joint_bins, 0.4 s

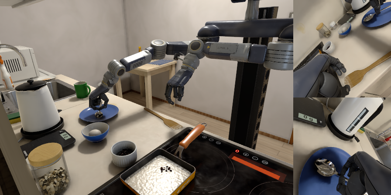R joints 29 91 -109 27 80 -55 45, 726 -435 27, -3 -2 -100, 78 -62 -1, 0, tips 17 36 106, 19 51 107, 6 44 68, -10 41 61, -22 40 55. L joints 1 97 -89 79 61 -79 72, 529 -100 108, 0 0 -100, -99 17 0, 32, tips 15 -23 124, 24 -70 126, 6 -70 125, -10 -40 66, -21 -39 59. Torso joints 507. Camera 1151 387 447, -63 -68 -38, -72 69 -6

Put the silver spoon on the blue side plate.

126 123 128 125 125 131 129 0 128 128 128 128 128 128 128 128 128 128 128 128 128 128 128 128 128 128 128 128 128 128 86 128 128 128 128 128 128 128 128 128 128 128 128 128 128 128 128
